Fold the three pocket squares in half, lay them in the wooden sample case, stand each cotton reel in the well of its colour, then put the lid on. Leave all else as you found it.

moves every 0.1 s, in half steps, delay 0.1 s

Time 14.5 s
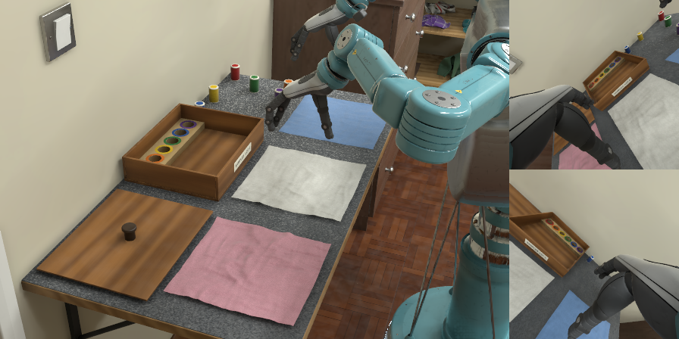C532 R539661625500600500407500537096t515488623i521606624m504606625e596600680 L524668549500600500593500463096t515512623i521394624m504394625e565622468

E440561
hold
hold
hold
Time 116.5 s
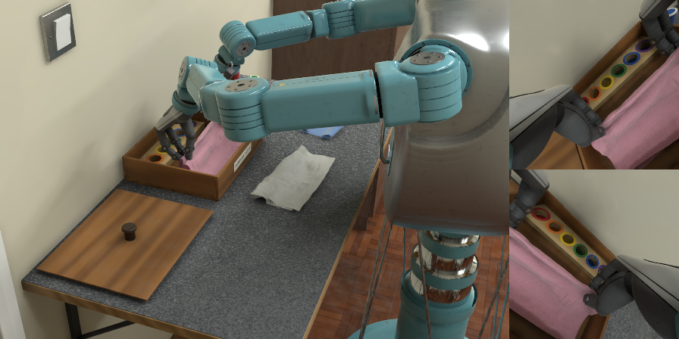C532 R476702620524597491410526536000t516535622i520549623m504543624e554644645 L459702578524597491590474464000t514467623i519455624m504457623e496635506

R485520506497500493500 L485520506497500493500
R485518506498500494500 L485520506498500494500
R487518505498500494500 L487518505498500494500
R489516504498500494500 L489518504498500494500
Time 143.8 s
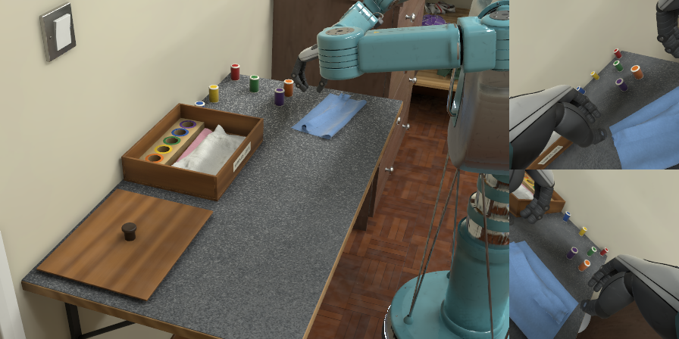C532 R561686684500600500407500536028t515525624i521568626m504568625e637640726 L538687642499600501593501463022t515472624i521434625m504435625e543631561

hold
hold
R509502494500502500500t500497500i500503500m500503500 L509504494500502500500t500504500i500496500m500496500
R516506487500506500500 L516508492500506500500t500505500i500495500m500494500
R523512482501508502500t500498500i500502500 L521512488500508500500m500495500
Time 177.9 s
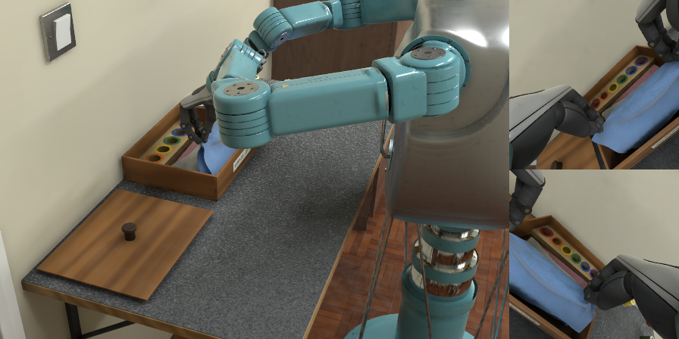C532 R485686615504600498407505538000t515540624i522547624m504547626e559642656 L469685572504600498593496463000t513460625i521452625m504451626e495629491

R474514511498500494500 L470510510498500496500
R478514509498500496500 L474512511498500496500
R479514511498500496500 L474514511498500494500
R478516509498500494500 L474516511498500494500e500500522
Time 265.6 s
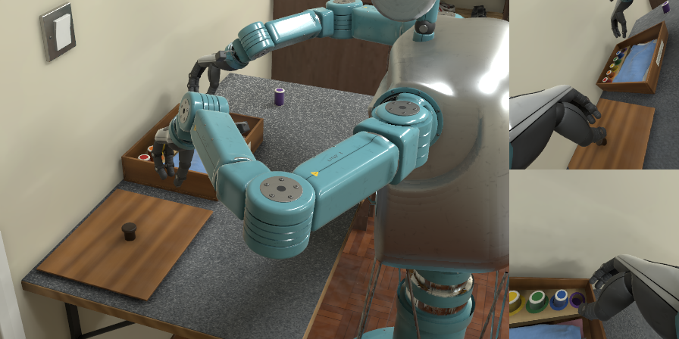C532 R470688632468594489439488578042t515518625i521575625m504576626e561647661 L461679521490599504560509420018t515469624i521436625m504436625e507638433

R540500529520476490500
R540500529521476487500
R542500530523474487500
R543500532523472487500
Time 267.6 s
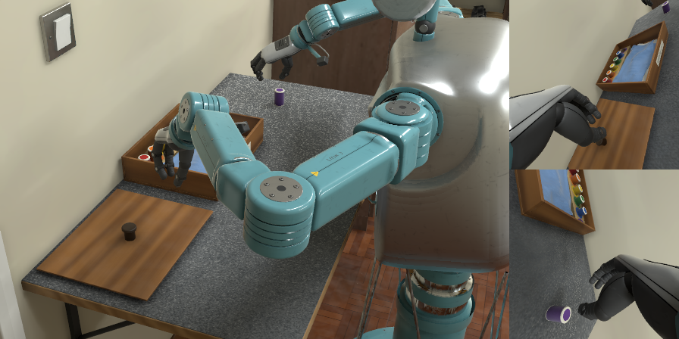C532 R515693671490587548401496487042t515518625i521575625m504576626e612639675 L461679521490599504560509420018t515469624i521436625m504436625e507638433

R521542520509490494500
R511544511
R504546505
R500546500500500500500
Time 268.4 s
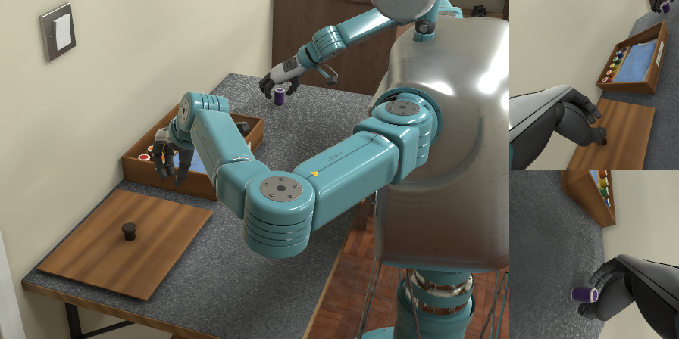C532 R519707675490585551402500480042t515518625i521575625m504576626e613642675 L461679521490599504560509420018t515469624i521436625m504436625e507638433

R499502503t500507500i500495500m500494500
R498504505
R500504504i500495500m500494500
Rt500505500i500495500m500494500
Rt500505500i500495500m500494500
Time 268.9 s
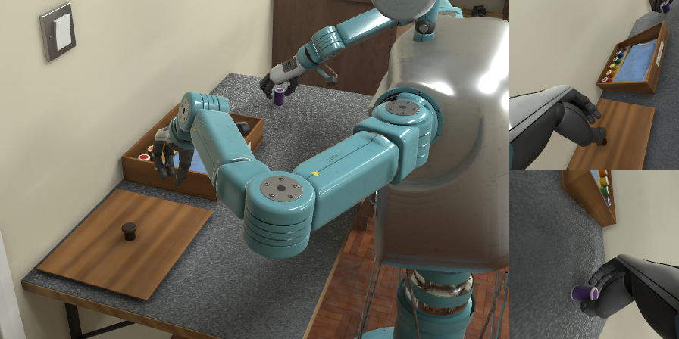C532 R519708675490585551402500480029t515525625i521569625m504569626e613642675 L461679521490599504560509420018t515469624i521436625m504436625e507638433

Rt500505500i500495500m500494500
Rt500500499m500494500
Rt500501499i500498499m500499499
Rt500506499i500496499m500499499
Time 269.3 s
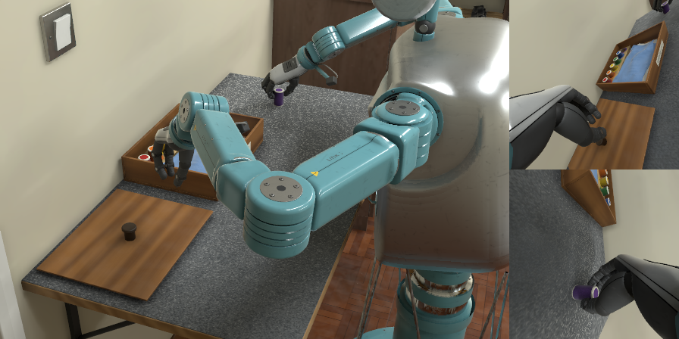C532 R519708675490585551402500480024t515526624i521566626m504563626e613642675 L461679521490599504560509420018t515469624i521436625m504436625e507638433

Rt501512498i500495499m500499499
Rt501515497i500493499m500497499
Rt501513497i499492498m501496499
Ri499491497m501495498
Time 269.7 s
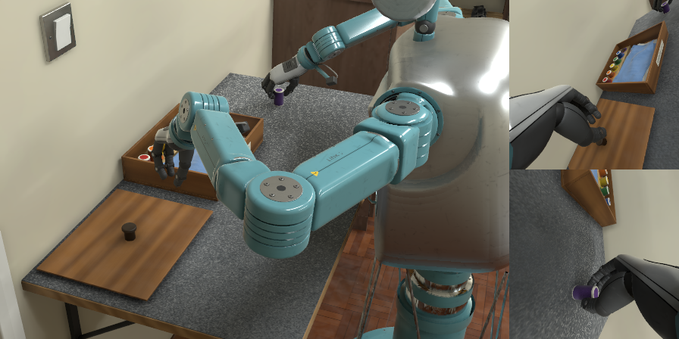C532 R519708675490585551402500480021t515529624i522566626m504564626e613642675 L461679521490599504560509420018t515469624i521436625m504436625e507638433

hold
hold
R500486500
R499470498
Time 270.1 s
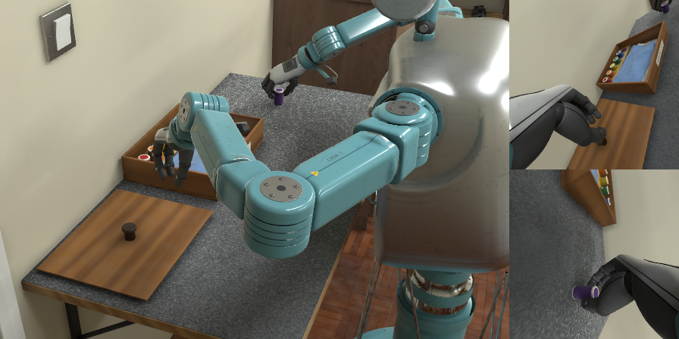C532 R519708675490585551402500480021t515528625i521566625m504564625e613642675 L461679521490599504560509420018t515469624i521436625m504436625e507638433

R499460498
R499458496
R496458495
R491460493
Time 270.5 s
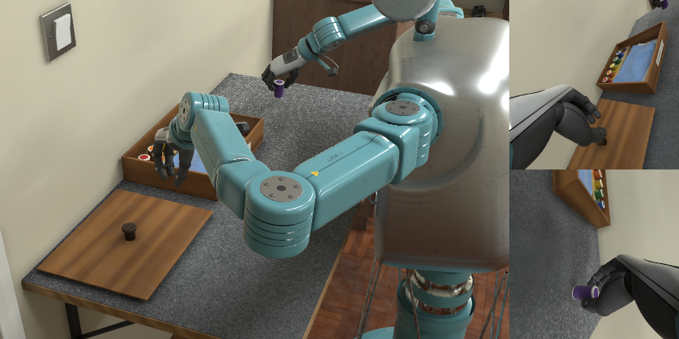C532 R518699675490585551402500480021t515528625i521566625m504564625e615640674 L461679521490599504560509420018t515469624i521436625m504436625e507638433

R481462486
R469462478e467486505
R456464470e450484505
R448466467e439486503
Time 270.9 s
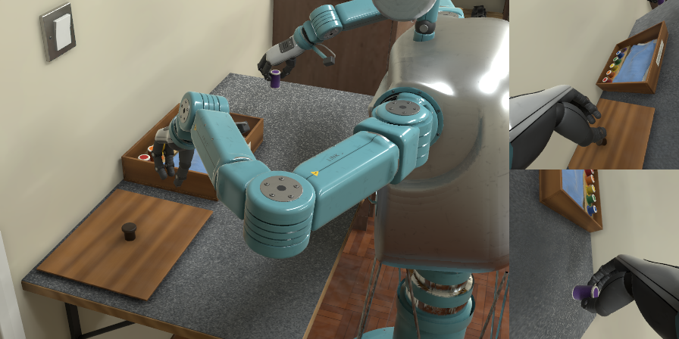C532 R514691671490585551402500480021t515528625i521566625m504563625e608638675 L461679521490599504560509420018t515469624i521436625m504436625e507638433

R446476462501500502500e435490500
R446482462
R446488462
R446494462
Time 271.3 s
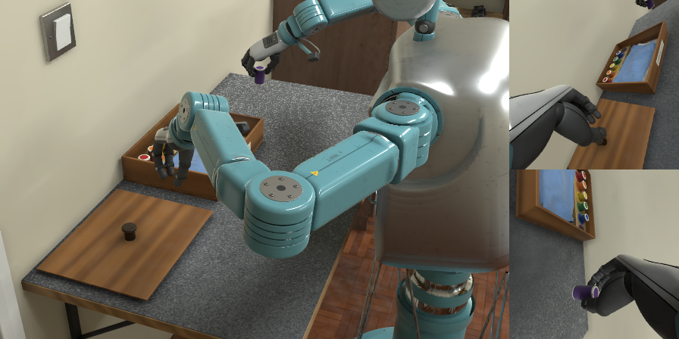C532 R501686662489585552402499480021t515528625i521566625m504563625e594636675 L461679521490599504560509420018t515469624i521436625m504436625e507638433

R445496460499500503500
R442496459t502513497
R442496459
R442498459e435494479
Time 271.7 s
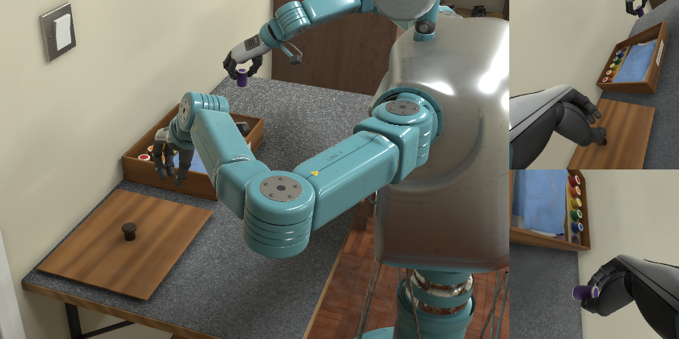C532 R490685655489585551402499481021t515528625i521566625m504563625e580636671 L461679521490599504560509420018t515469624i521436625m504436625e507638433

R442498457501500502500e436492474
R442496459
R445498460499500503500
R448500461
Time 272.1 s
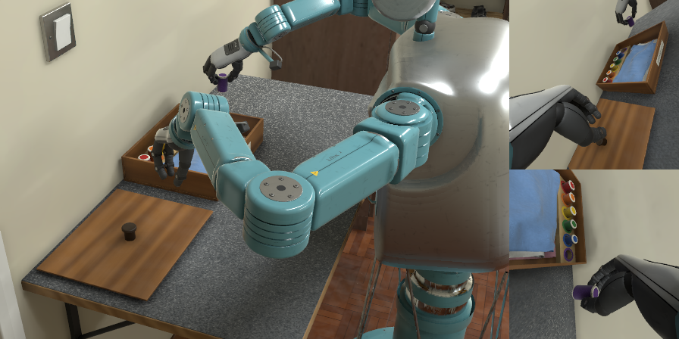C532 R476684645488585551402498481021t516528625i521566625m504563625e566635665 L461679521490599504560509420018t515469624i521436625m504436625e507638433

R451500464
R452500466501500502500
R452508466 L500500500
R452518467
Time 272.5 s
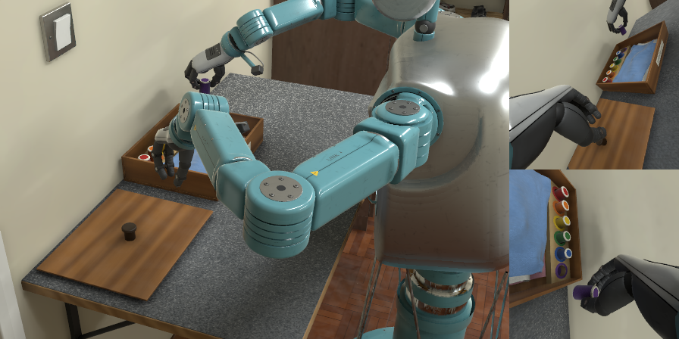C532 R467685638488585551402497481021t516528625i521566625m504563625e555636658 L461679521490599504560509420018t515469624i521436625m504436625e507638433

R458528472
R469534478e472512473
R482536488
R494536496
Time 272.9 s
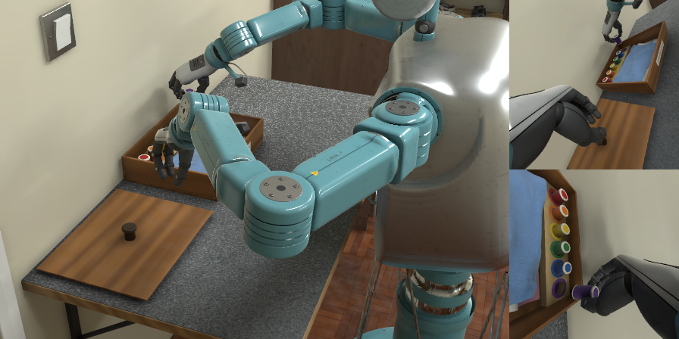C532 R459691633487585551402497481021t516528625i521566625m504563625e549639652 L461679521490599504560509420018t515469624i521436625m504436625e507638433

R500536500
R500534500
R500522500
hold
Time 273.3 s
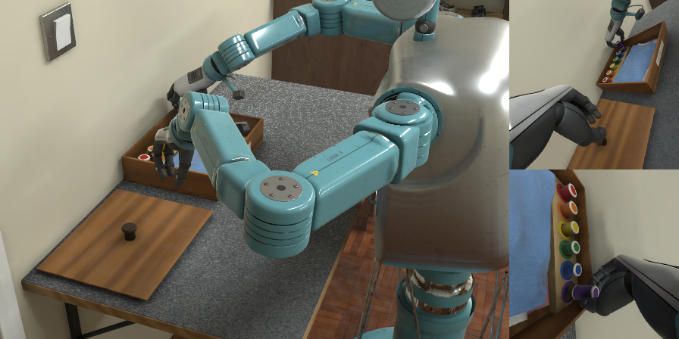C532 R459698632487585551402497481021t516528625i521566625m504563625e549643651 L461679521490599504560509420018t515469624i521436625m504436625e507638433

hold
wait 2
R500502500
R500504500
R500506500
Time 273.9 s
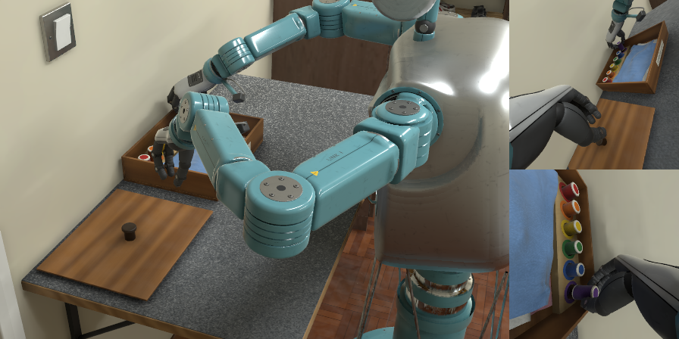C532 R459699633487585551402497481021t516528625i521566625m504563625e549643651 L461679521490599504560509420018t515469624i521436625m504436625e507638433

R500508500
R500508500
R500508500
R500508500
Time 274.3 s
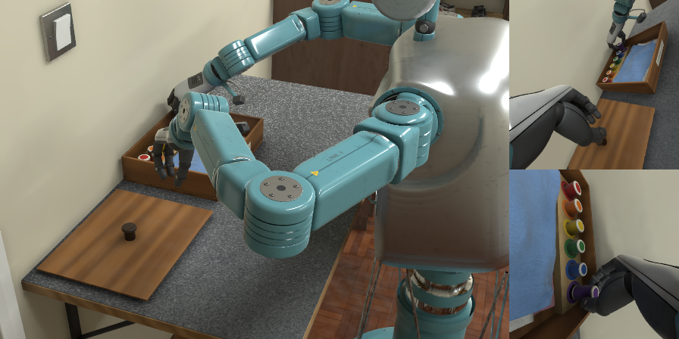C532 R459701633487585551402497481021t516528625i521566625m504563625e549644651 L461679521490599504560509420018t515469624i521436625m504436625e507638433

R500510500
R500510500
R500510500
R500508500
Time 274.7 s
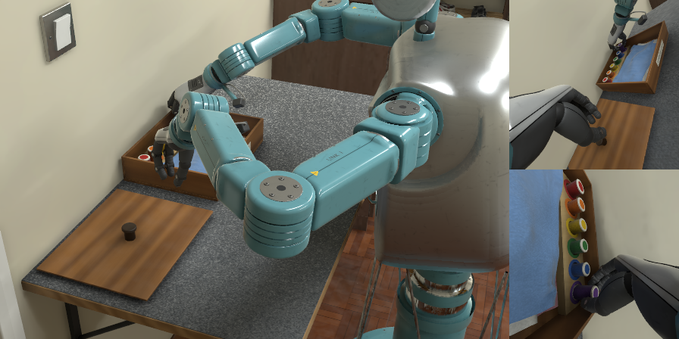C532 R459702632487585551402497481021t516528625i521566625m504563625e549646651 L461679521490599504560509420018t515469624i521436625m504436625e507638433

R498508501t501513496i500492498m500497499
R498508501
R500506500
R500504500
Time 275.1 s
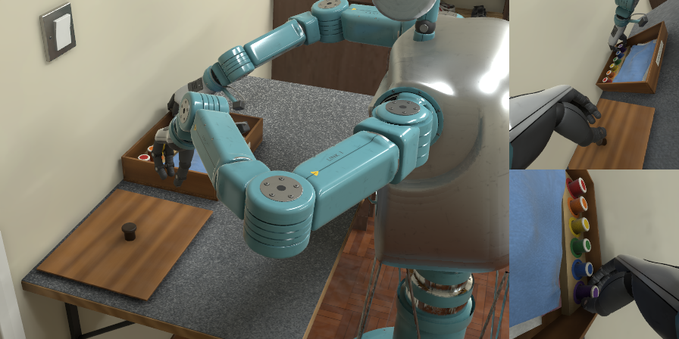C532 R458704632487585551402497481021t516529624i521566625m504563625e549646651 L461679521490599504560509420018t515469624i521436625m504436625e507638433

hold
hold
Rt498494500i500503500m500504500
Rt498493500m500503500
Rt499493500
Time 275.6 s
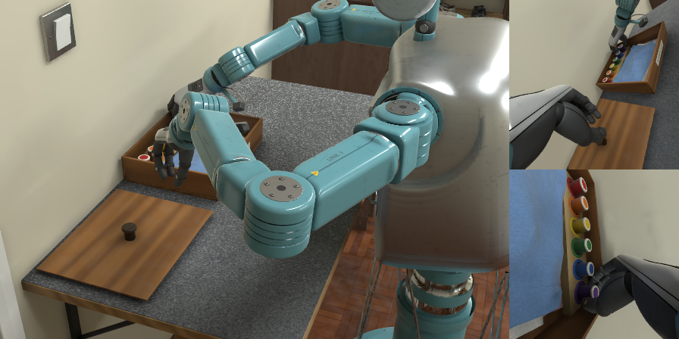C532 R459704632487585551402496481024t515527624i522567625m504564625e549647651 L461679521490599504560509420018t515469624i521436625m504436625e507638433

Rt499493500i500503500m500504500
Rt500498500i500502500
Rt500501500i500501500m500503500
Rm500502501
